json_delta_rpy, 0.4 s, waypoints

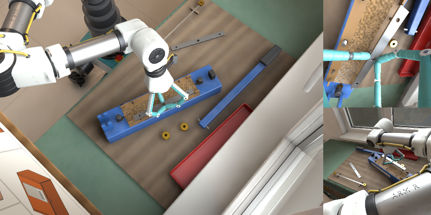R 564 -289 80, 22 -13 -97, 84 -48 26, 11, tips 0 -23 166, 4 4 167, -5 4 167. Base. Camera 818 -594 1136, -24 27 -93, 82 57 -5

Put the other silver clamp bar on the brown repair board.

{"arm": {"position": {"x": 5.2, "y": -8.8, "z": 4.7}, "rotation": {"roll": 0.0, "pitch": 0.1, "yaw": 0.2}, "grip": 0.00, "thumb": {"thumb_x": 0.0, "thumb_y": 4.0, "thumb_z": -1.4}, "index": {"index_x": -4.2, "index_y": -3.9, "index_z": -2.8}, "middle": {"middle_x": 4.8, "middle_y": -3.8, "middle_z": -3.7}}}
